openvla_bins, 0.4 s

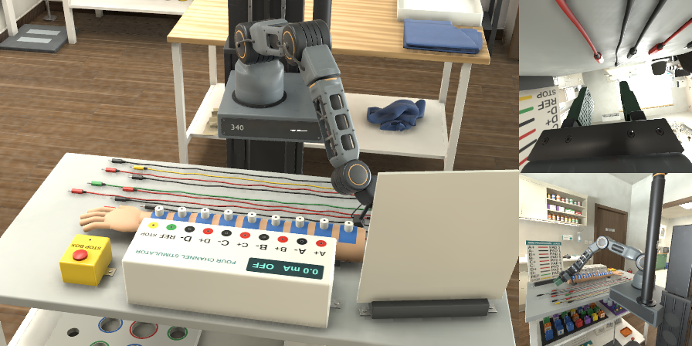R 360 110 1605, 83 53 18, 17 -55 82, 44. Base. Camera 1035, 0 -84 -54

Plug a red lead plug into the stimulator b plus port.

131 133 131 128 128 128 118 128 128 128
